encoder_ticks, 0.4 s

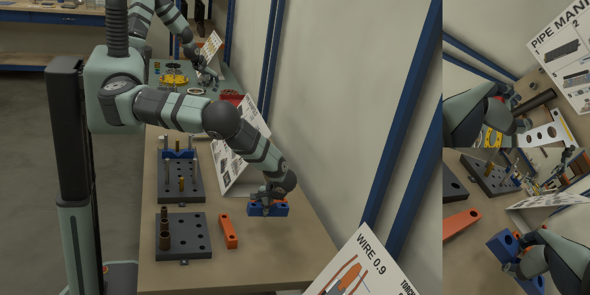R joints 104 39 31 79 7 -42 -119, 506 -236 81, 1 0 -100, -1 100 0, 24, tips 12 20 104, 20 57 105, 5 57 105, -9 36 46. L joints 170 33 -26 129 14 11 -19, 410 426 252, 0 0 -100, -91 -41 0, 37, tips 12 -14 104, 20 -65 105, 5 -64 105, -8 -34 55. Torso joints 819. Base. Camera 156 -1170 808, 18 87 -46, 98 -16 8
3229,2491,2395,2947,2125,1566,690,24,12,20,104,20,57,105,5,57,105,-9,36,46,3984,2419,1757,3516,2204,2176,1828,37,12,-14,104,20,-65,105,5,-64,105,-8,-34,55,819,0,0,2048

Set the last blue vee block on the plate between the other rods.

3359,2527,2383,3126,2179,1645,720,9,16,50,93,18,42,100,5,41,98,-9,36,46,3982,2419,1758,3515,2204,2176,1828,38,12,-14,104,20,-65,105,5,-65,105,-8,-34,55,819,0,0,2048
